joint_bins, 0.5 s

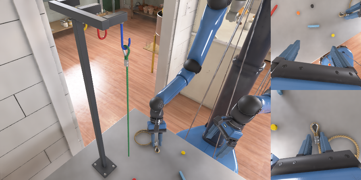R joints 3 12 68 22 -64 123, 566 -164 18, 30 33 -89, 73 -69 0, 28. L joints -14 5 112 4 -94 151, 516 87 203, 36 -17 -92, -68 -72 -13, 94. Torso joints 772. Camera 1084 134 882, -58 -51 -64, -67 74 1

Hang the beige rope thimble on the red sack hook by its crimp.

128 129 127 129 128 126 0 128 128 128 128 128 128 255 128
